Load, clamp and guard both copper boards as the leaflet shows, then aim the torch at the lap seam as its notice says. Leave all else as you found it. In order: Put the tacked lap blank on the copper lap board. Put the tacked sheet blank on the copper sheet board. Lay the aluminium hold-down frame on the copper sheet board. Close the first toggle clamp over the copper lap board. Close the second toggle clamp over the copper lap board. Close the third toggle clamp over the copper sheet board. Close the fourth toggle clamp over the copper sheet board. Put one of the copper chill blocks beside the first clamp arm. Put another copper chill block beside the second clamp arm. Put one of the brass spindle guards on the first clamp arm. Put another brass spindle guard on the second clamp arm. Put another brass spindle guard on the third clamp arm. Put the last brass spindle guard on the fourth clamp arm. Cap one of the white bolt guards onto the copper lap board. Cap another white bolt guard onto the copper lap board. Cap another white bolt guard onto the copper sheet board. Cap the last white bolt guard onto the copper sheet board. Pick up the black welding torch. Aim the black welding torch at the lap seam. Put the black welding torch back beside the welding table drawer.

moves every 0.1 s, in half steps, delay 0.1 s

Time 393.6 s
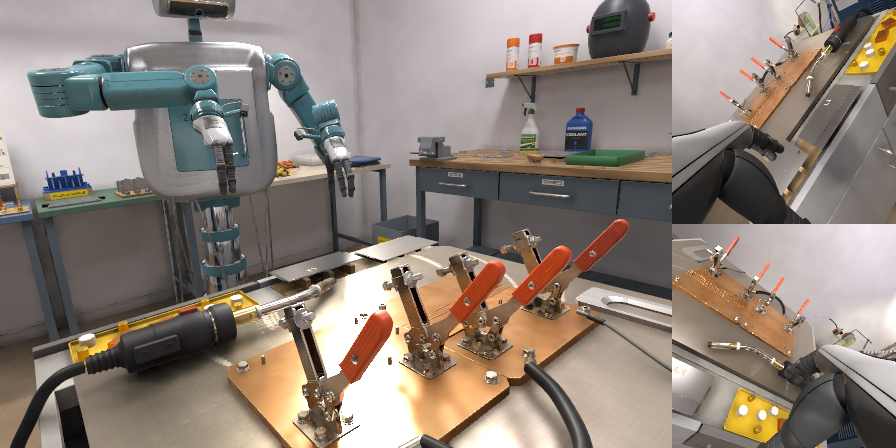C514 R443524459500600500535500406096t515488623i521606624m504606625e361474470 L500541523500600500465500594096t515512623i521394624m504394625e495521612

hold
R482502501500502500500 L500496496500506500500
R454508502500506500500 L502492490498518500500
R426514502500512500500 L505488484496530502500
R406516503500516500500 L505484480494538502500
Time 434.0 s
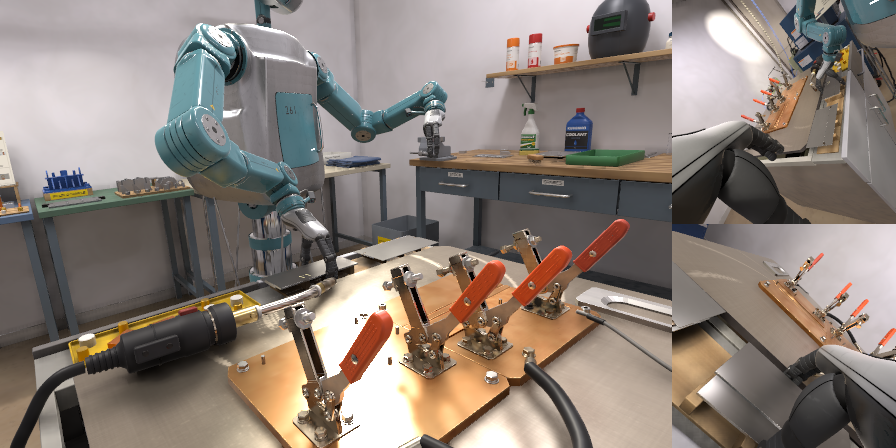C514 R486575465503600496560495420092t515494625i521600626m505602625e441502426 L572524570497598483516518597096t515512623i521394624m504394625e526503639

R498500498
R490500494496498498500
R483500489494498496500
R483500489490498494500
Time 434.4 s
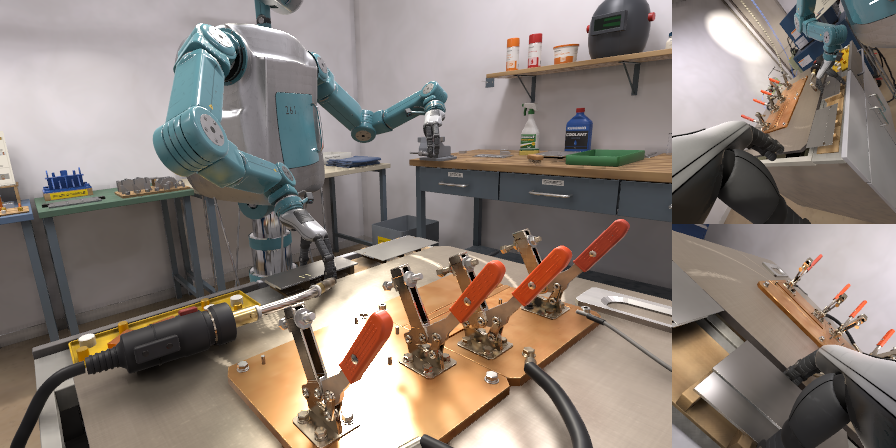C514 R485575464505600494561493421092t515494625i521600626m505602625e440502425 L572525570497598483516518597096t515512623i521394624m504394625e526503639

R486502491488498491500
R492502498
hold
hold
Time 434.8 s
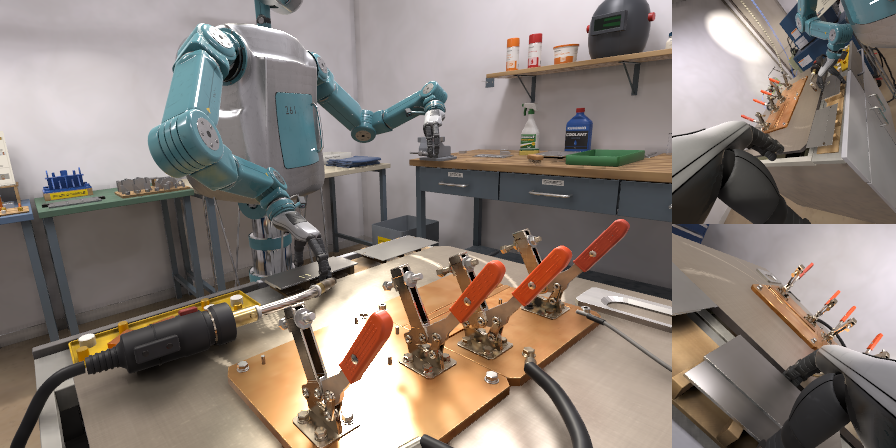C514 R483575463509599489561485422092t515494625i521600626m505602625e438502426 L572525570497598483516518597096t515512623i521394624m504394625e526503639

hold
Rt500505500i500499499m500495500
Rt500510500i500493499m500489500
Rt500509500i500493500m500489500
Rt500501501i500500501m500502500
R500500500t500509502i499497502m500501500
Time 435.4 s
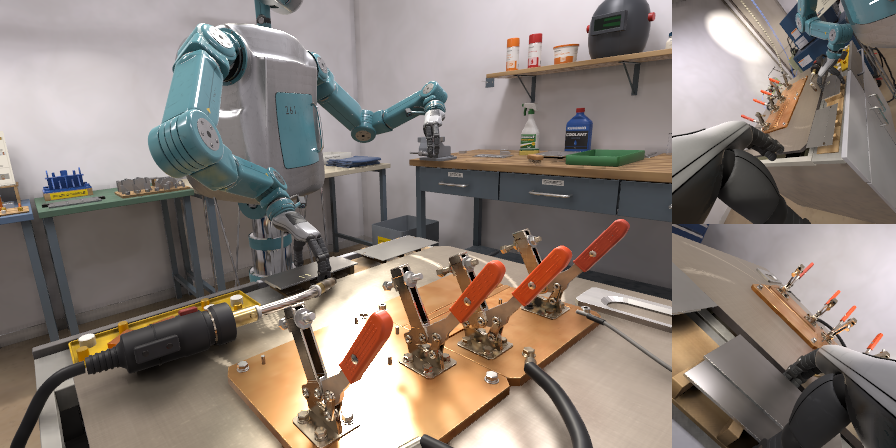C514 R483575463509599489561486422081t515500624i521596625m505595625e438502426 L572525570497598483516518597096t515512623i521394624m504394625e526503639

Rt500517502i499491502m500497500
Ri499489502
Rt501517500i500488501m500493500
Ri500488501
hold
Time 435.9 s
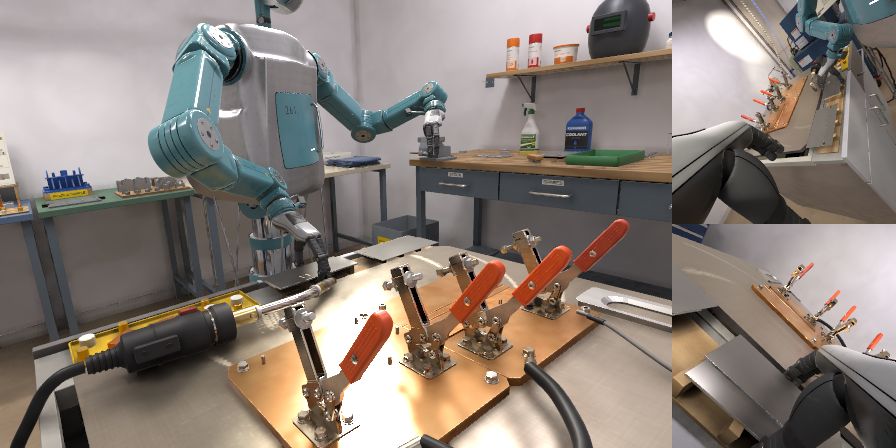C514 R482575463509599489561486422080t515501625i521597626m505596625e438502426 L572525570497598483516518597096t515512623i521394624m504394625e526503639

Rt500516501
hold
R500498500
R500494500
R500492500
R500488500
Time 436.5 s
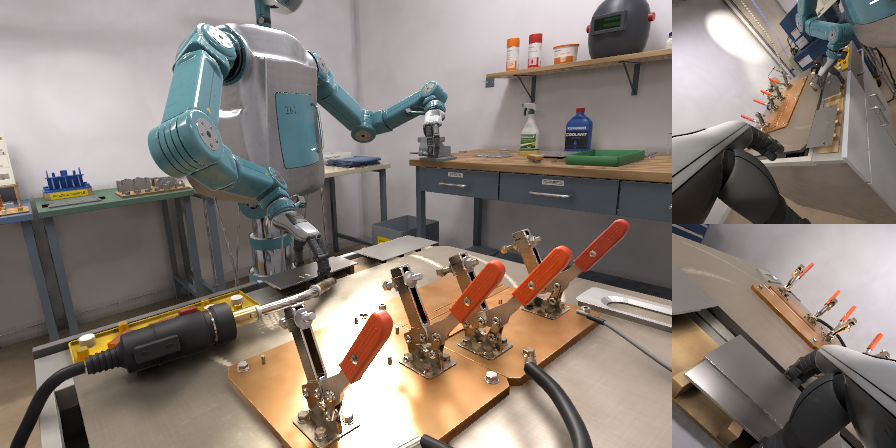C514 R482575463509599489561486422080t515501625i521596626m505596625e438502426 L572525570497598483516518597096t515512623i521394624m504394625e526503639

hold
R502492500
hold
hold
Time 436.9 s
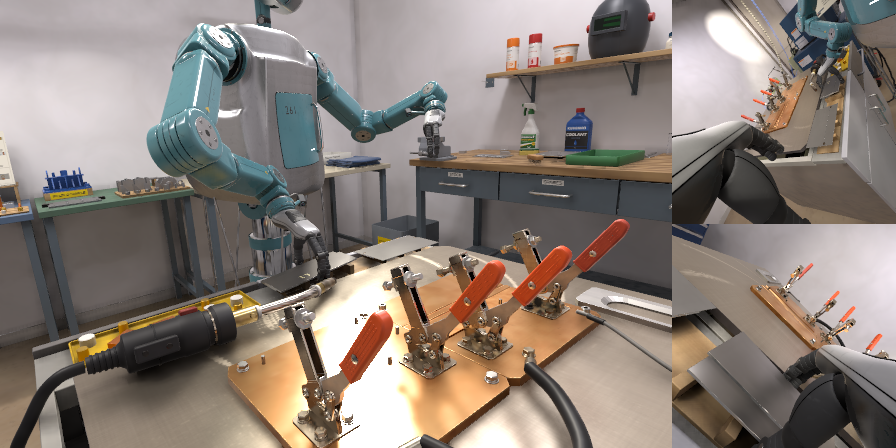C514 R483574462509599489561486422080t515501625i521596626m505596626e438502425 L572524570497598483516518597096t515512623i521394624m504394625e526503639

hold
R500500500
R500504500
R500506502
R500504502
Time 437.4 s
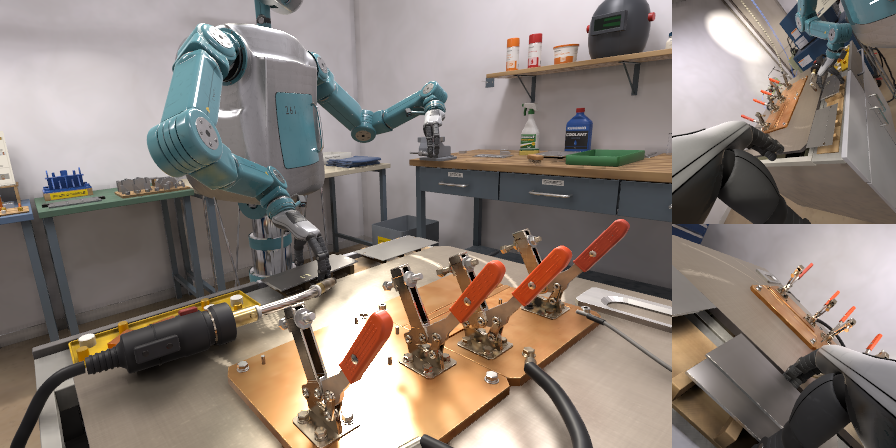C514 R483575462509599489561486422080t515501625i521596626m505596626e438502426 L572524570497598483516518597096t515512623i521394624m504394625e526503639

hold
hold
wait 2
Rt500508501i500495501m500497500
Rt500499500i500499500m500499500
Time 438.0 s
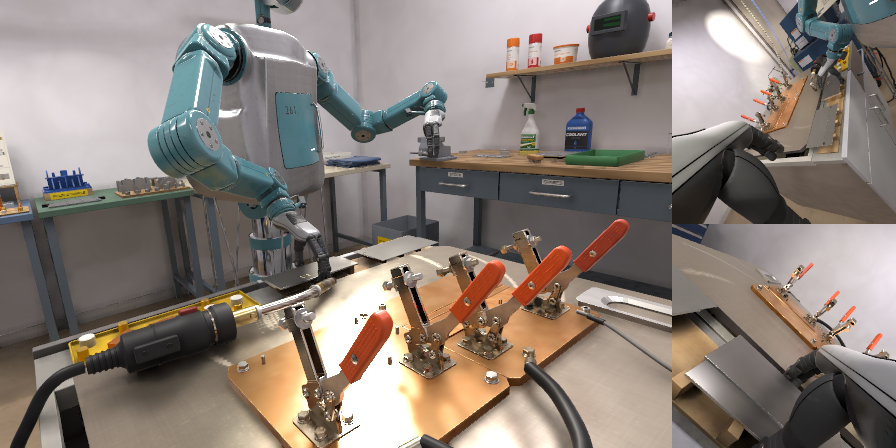C514 R483575462509599488561485422080t515501625i521596626m505596625e438503426 L572525570497598483516518597096t515512623i521394624m504394625e526503639

Ri500501500m500501500
Rt500499500i500501500m500502500
Rt500498500i500502500m500502500
Ri500500501
Ri500500501
hold
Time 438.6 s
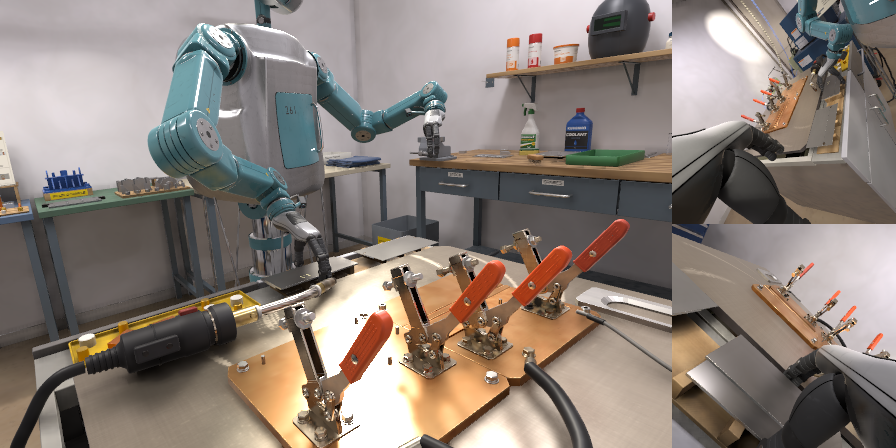C514 R483575463509599489561486422087t515497625i521600626m504599625e438503426 L572525570497598483516518597096t515512623i521394624m504394625e526503639

hold
hold
R498502500
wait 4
R498502498
hold
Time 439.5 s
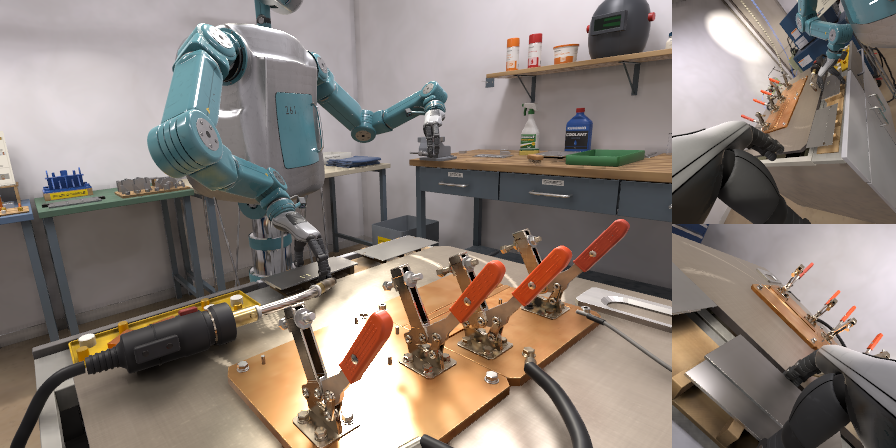C514 R483575462509599489561485422087t515497625i521600626m504599625e438502426 L572525570497598483516518597096t515512623i521394624m504394625e526503639

hold
R498500500
hold
Ri499499499
Rt500503499i500504499m500495500
Rt500507499
R498500500t500502500i500504499m500495500
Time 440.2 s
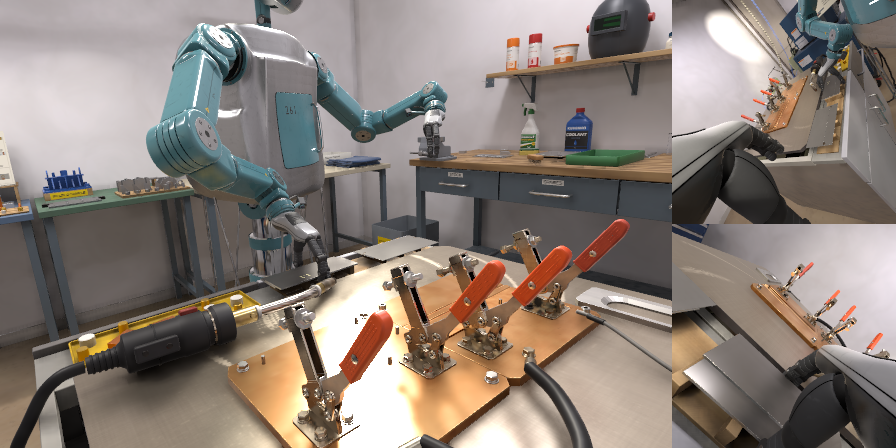C514 R482575462509599489561486422086t515498625i521600626m504598625e437502426 L572525570497598483516518597096t515512623i521394624m504394625e526503639

Rt500502500i500499500m500498500
Rt500512501i500491502m500494500
Rt501524500i499484503m500491500
Rt501526500i499484503m500489500
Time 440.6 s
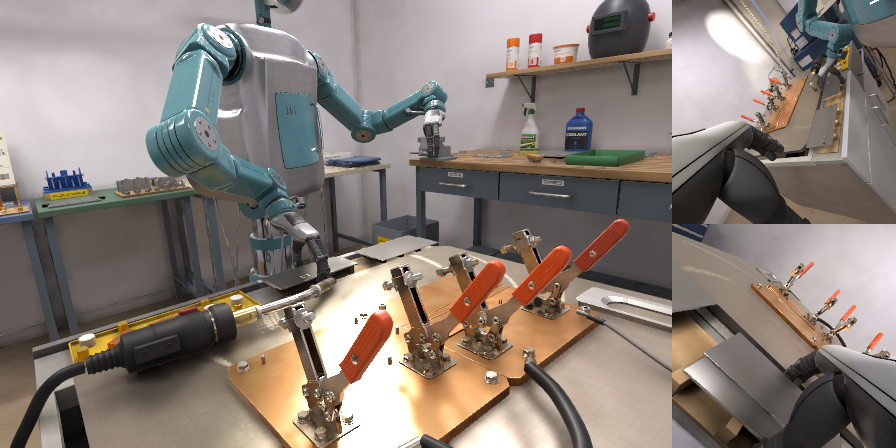C514 R482576462509599489561486422080t515503625i521599626m505596625e437502426 L572525570497598483516518597096t515512623i521394624m504394625e526503639

Rt501527498i499483502m500486499
Ri500482502
hold
Rt500526498
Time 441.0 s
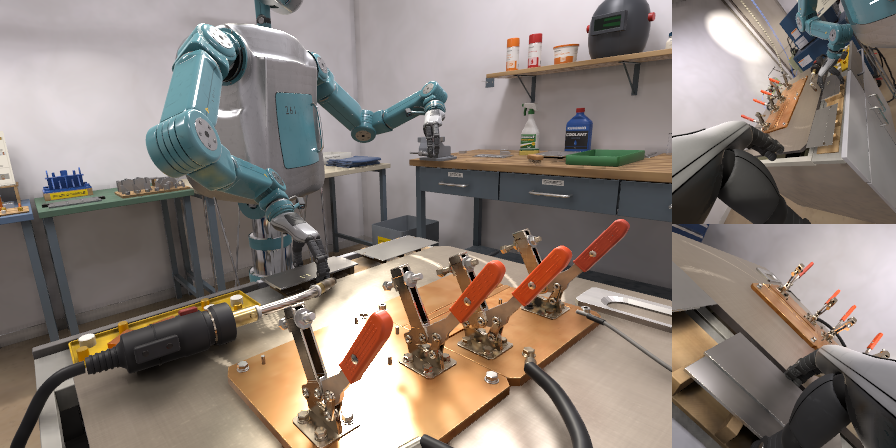C514 R482576462509599489561486422077t516504625i521597626m505595625e437502426 L572524570497598483516518597096t515512623i521394624m504394625e526503639

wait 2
R500494500
R500492500
R500490500e506494496
R502486500t500525499i500485502
R502484502
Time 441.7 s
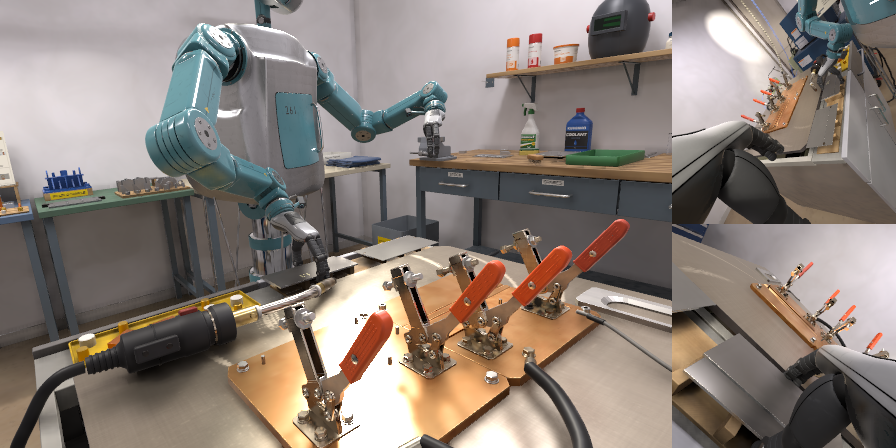C514 R482575462509599489561486422077t515504624i521597626m505595625e438502425 L572524570497598483516517597096t515512623i521394624m504394625e526503639

R500484500
R500480500
R500478500
R500478500t501526499
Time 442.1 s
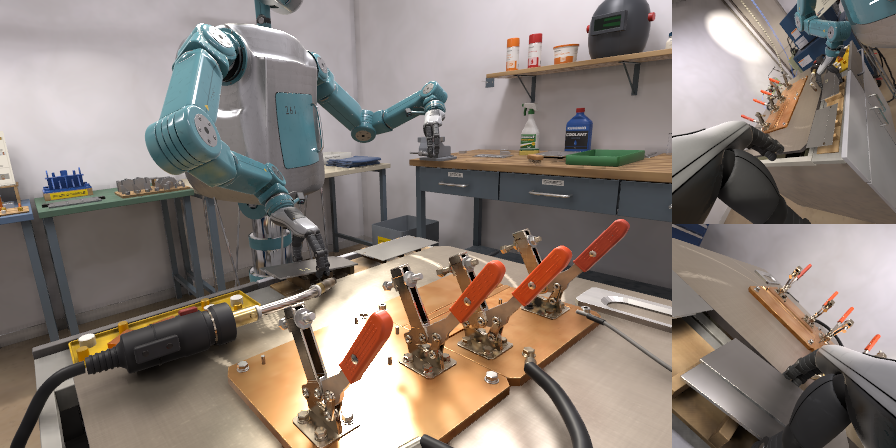C514 R482572462509599489561486422077t515504625i522597626m504595625e438501425 L572524570497598483516518597096t515512623i521394624m504394625e526503639

R500480500
R500480500
R500482502
R500482502
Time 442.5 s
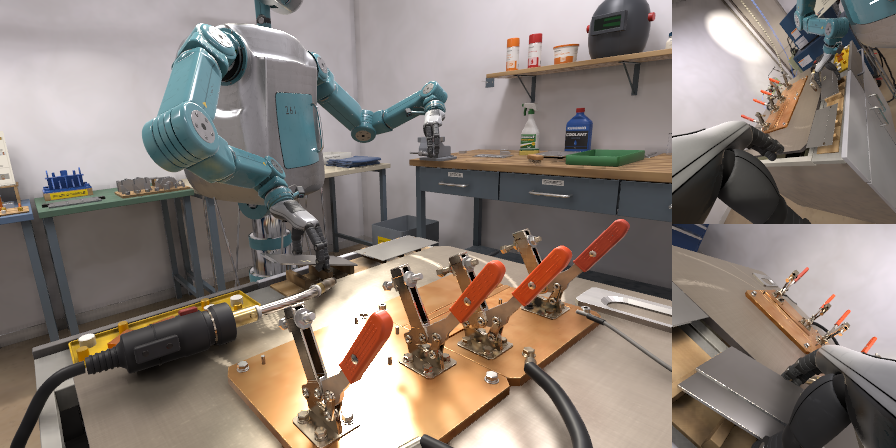C514 R482568462509599489561486422077t515505625i522597626m504595625e437499424 L572524570497598483516518597096t515512623i521394624m504394625e526503639

R500484500
R500486500i498484502m500487499
R500488500
R500490500t501521499i499485502
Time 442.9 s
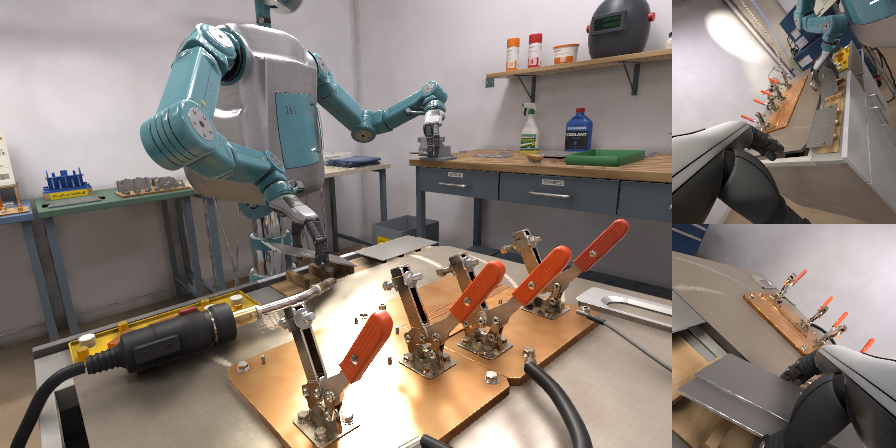C514 R482566462509599489561486422074t515507625i522597627m504595625e437499423 L572524570497598483516518597096t515512623i521394624m504394625e526503639

R500492500
hold
hold
hold
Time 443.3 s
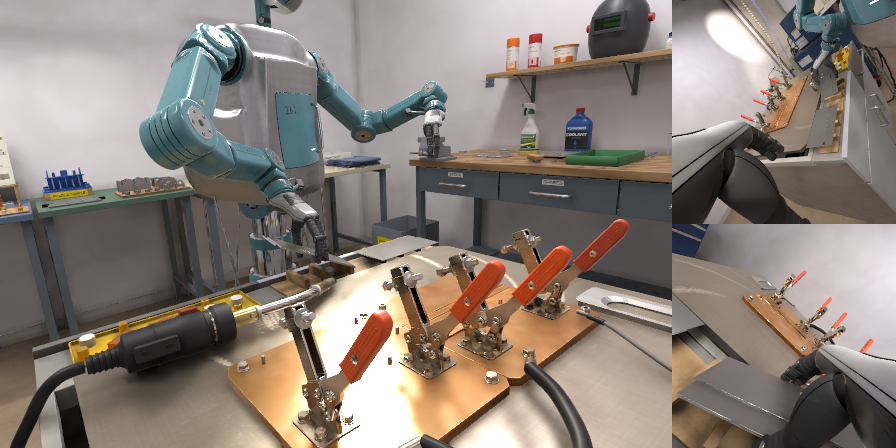C514 R482565462509599489561486422073t516507625i521596627m503595625e437498423 L572525570497598483516518597096t515512623i521394624m504394625e526503639

R498504500t500520499i499487501
R498512500
R500516502
R502516502t500519499i499487502m502488499e510506504
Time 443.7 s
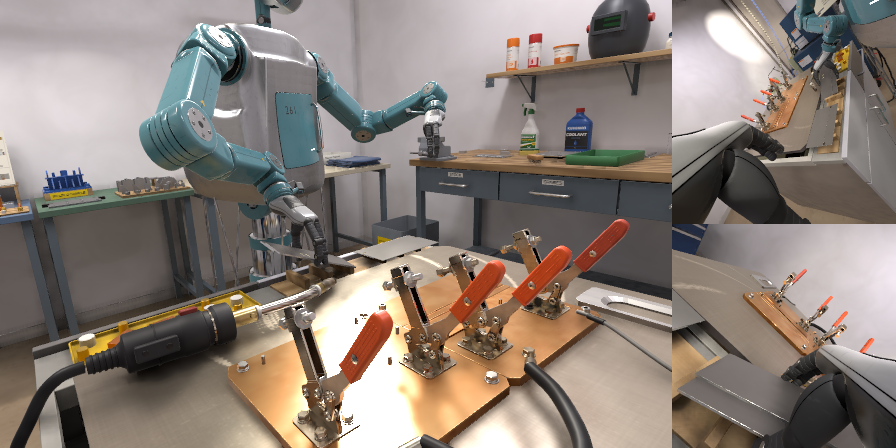C514 R482567462509599488561486422073t515507625i521597626m503595625e436499423 L572524570497598483516517597096t515512623i521394624m504394625e526503639

R502516504e510506504
R504516504t501518500i500487502
R502516504
R502516502t502520499i500487501m500485499
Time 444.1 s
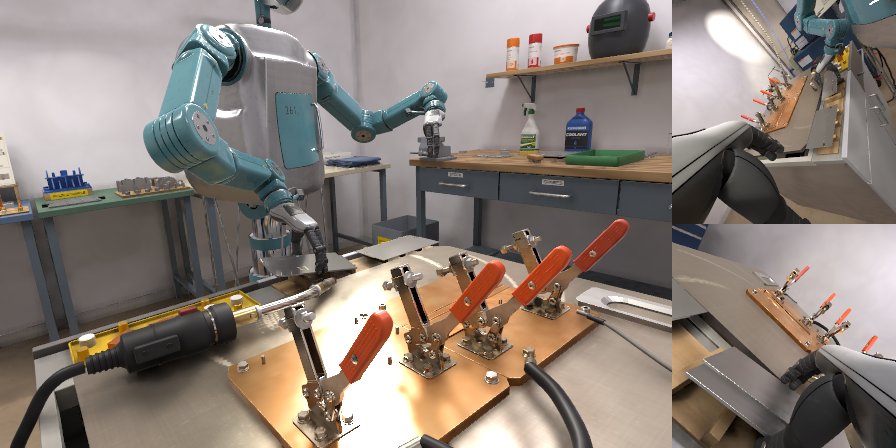C514 R482571462509599489561485422059t514514625i520589628m505588625e437500424 L572524570497598483516518597096t515512623i521394624m504394625e526503639

R500516502t501512497i501489497m499492499
R500512500502500502500t500505498i500494497m499494500
R498516502t500501499i500496498
R496520502i500496500m500493501
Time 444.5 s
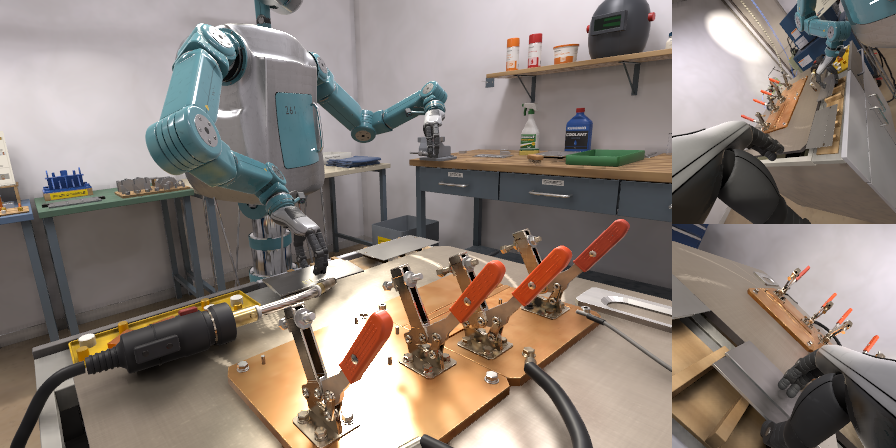C514 R483572462510599488561485422043t515523623i521582625m504581624e438501425 L572524571497598483516518597096t515512623i521394624m504394625e526503640

R496524502504500504500t501500500i501498500m500494501
R494528504506500506500t500499500i501499500m500495501
R494528504t500499500i501500500
Rt500498500i501501500
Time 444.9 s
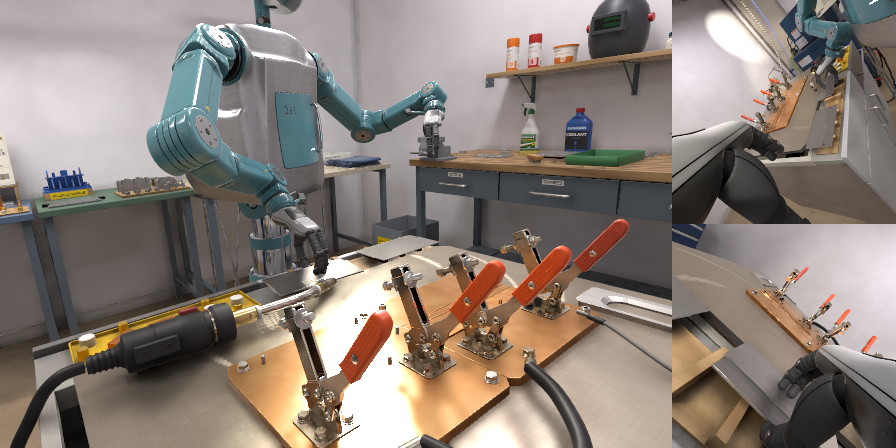C514 R483572462511599487560483422044t515521624i520581625m504580624e438502425 L572525571497598483516518597096t515512623i521394624m504394625e526503639

Rt500498501
Rt500486501i500507501m500507502
R494524504t500486501m500509502
R496510500512498511500t500493500i500501500m500504502
R500488494514500511500t500494500i500502500m501507503
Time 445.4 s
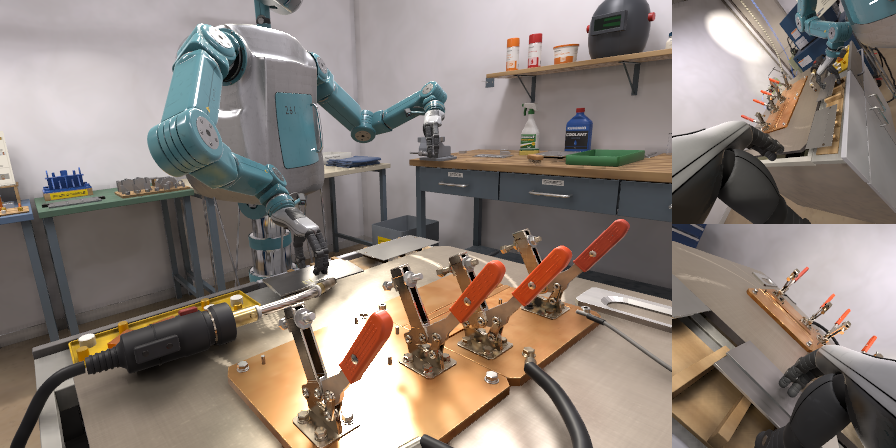C514 R483573462510599487560483422060t515510625i521588626m504583623e438502426 L572525571497598483516518597096t515512623i521394624m504394625e526503639

R502488494512502509500m501508503
Rm500506501
R498498502m500501500
hold
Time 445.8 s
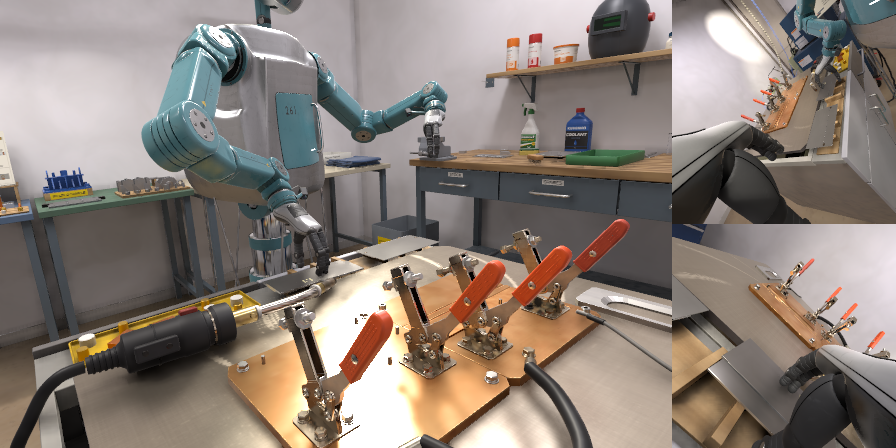C514 R483571462505600493560491421070t515505625i521589626m505591626e437499423 L572524570497598483516518597096t515512623i521394624m504394625e526503639

R500500498
Rm500499500
hold
Rt500497500i500503500m500502500 L500500500
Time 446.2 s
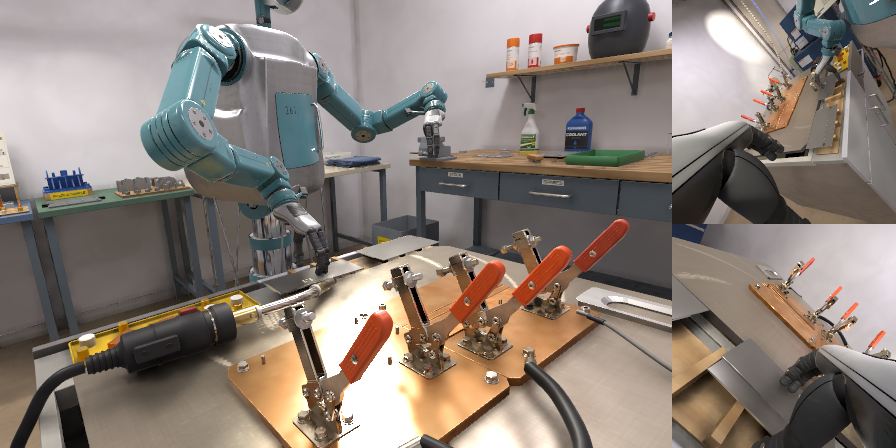C514 R483571462505600493560492421070t515504625i521589626m504590626e437499423 L572524570497598483516518597096t515512623i521394624m504394625e526503639

R500496498t500492500i500508500m500508500
R502490496498504498500t500488500i500512500m500513500
R504488492t500490499i500508500
R505492488498504500500i500505499
R505496486500504500500
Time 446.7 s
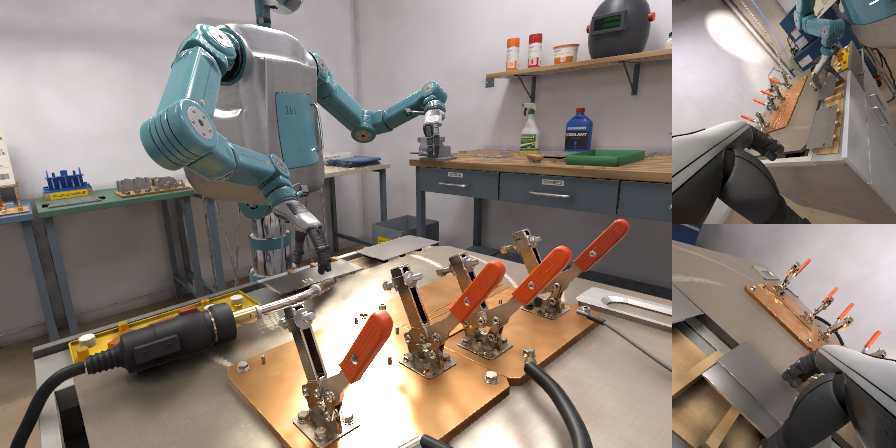C514 R483569461506600492559490420094t515492624i521601626m504602626e437498423 L572524570497598483516518597096t515512623i521394624m504394625e526503639

R505498484500506500500
R505498484
R505498486498504498500
R502500490
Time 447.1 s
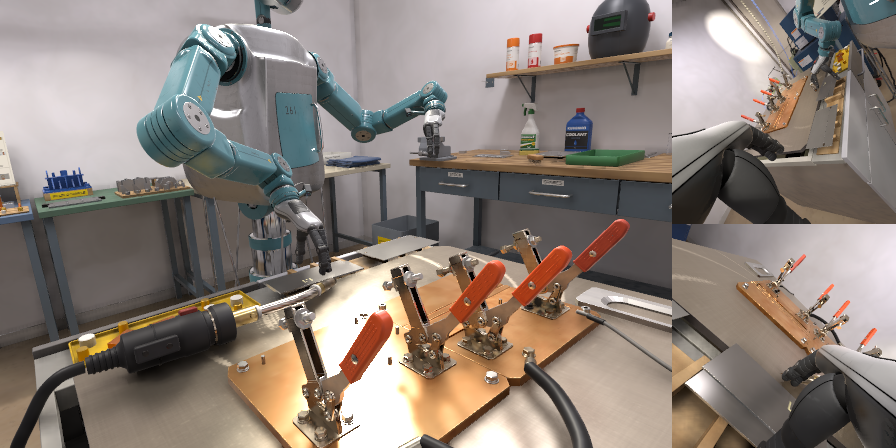C514 R484569458505600492556490418096t515491624i521600626m504603626e436497422 L572524570497598483516518597096t515512623i521394624m504394625e526503639

hold
hold
R500512498500500502500
R500522494
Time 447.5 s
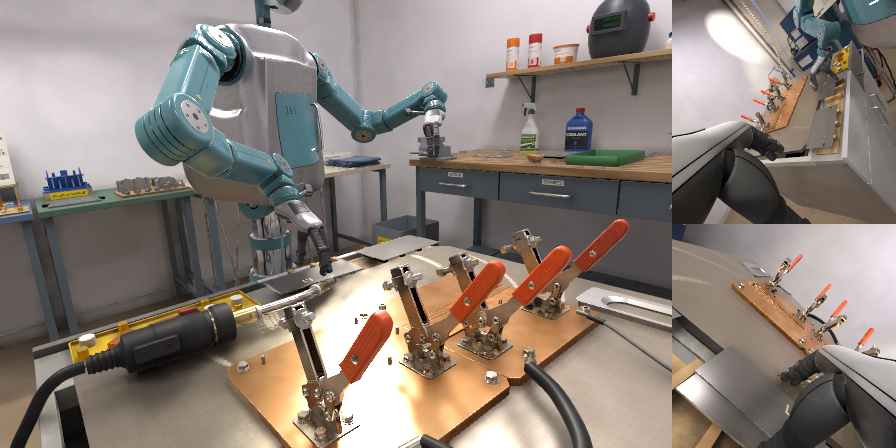C514 R484568456506599491555489417096t515491624i521599626m504603626e436496422 L572524570497598483516518597096t515512623i521394624m504394625e526503639

R502524496
R502520498
R500512500
hold
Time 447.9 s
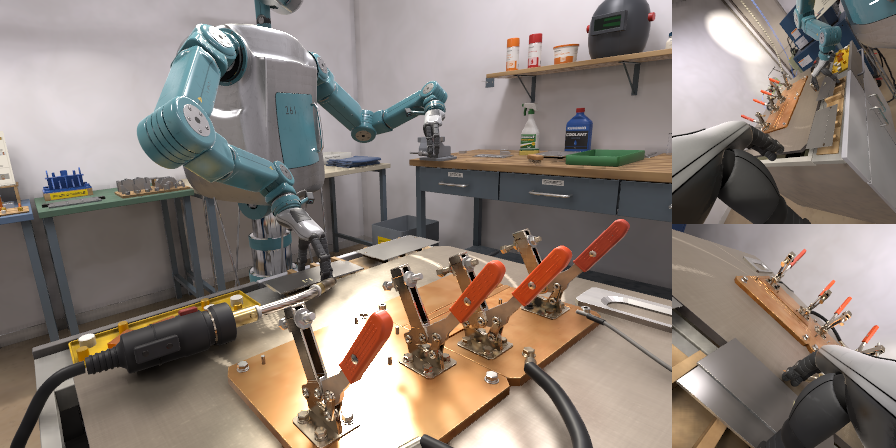C514 R485573455505599491555490417096t515491624i521599626m504603626e436498423 L572524570497598483516518597096t515512623i521394624m504394625e526503639

hold
hold
Rt500507500i500499499m500495499
Rt500512500i500494499m500490499
Rt500512500i500494499m500488500
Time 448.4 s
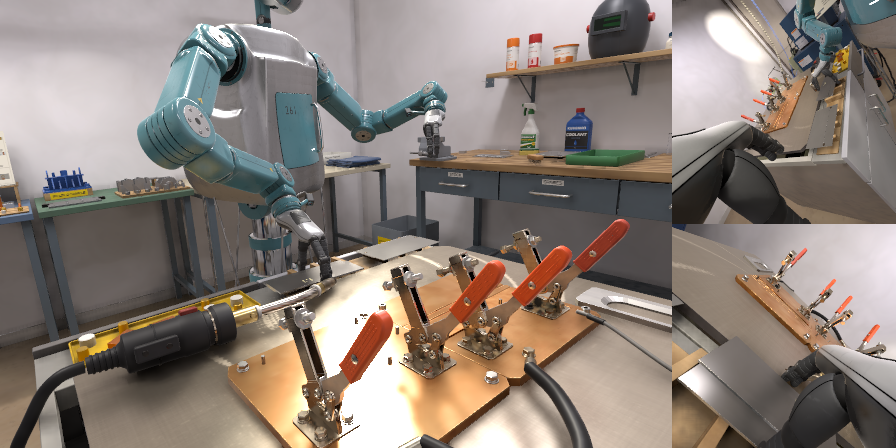C514 R485573455505599491555490417088t515495624i521597627m504600625e436498423 L572524570497598483516518597096t515512623i521394624m504394625e526503639

Rt500500501i500504499m500501501
Rt500504502i500504501m500502501
Rt500509502i500500501m500499500
Rt500508501
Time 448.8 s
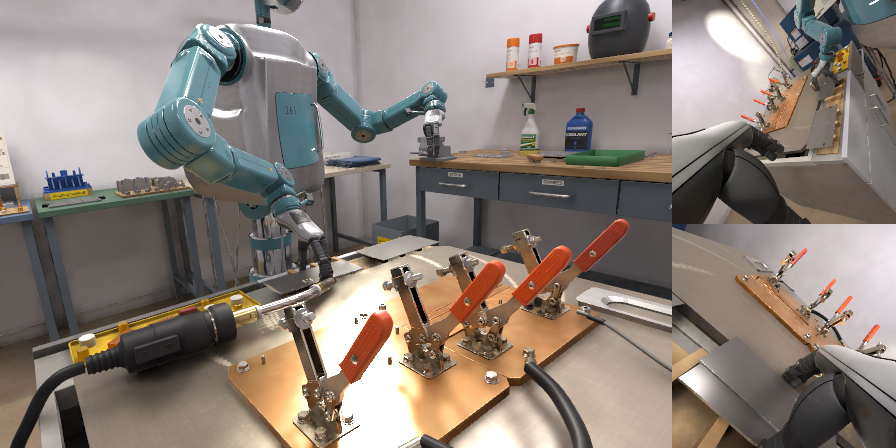C514 R484573456505599491555490417086t515498625i521600626m504597626e436498423 L572524570497598483516518597096t515512623i521394624m504394625e526503639

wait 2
Rt500507501
R500500504500498500500
R497500512
R497502520500498500500
